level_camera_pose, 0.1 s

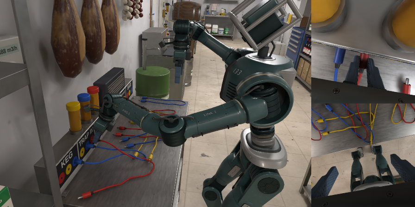R 113 327 1014, 0 100 0, 19 0 98, 110. L -240 580 884, -40 91 7, 18 1 98, 16. Base. Camera 647, 1 42 91, 100 -3 0
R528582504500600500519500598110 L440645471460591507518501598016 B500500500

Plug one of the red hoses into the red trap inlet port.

L440645471460591508518500598032
